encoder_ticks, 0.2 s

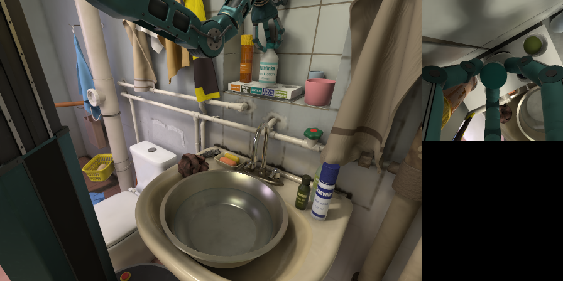R joints -37 59 79 23 -84 142, 575 424 562, 34 20 -92, -15 -95 -26, 31, tips 0 -22 153, 22 13 153, -20 12 153. Torso joints 781. Base. Camera 331 -455 577, 1 91 -42, 100 -2 -1
1623,2722,2950,2313,1087,3661,31,0,-22,153,22,13,153,-20,12,153,781,0,0,2048

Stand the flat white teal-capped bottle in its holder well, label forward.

1623,2722,2948,2313,1088,3660,34,0,-24,153,23,14,153,-22,13,153,781,0,0,2048
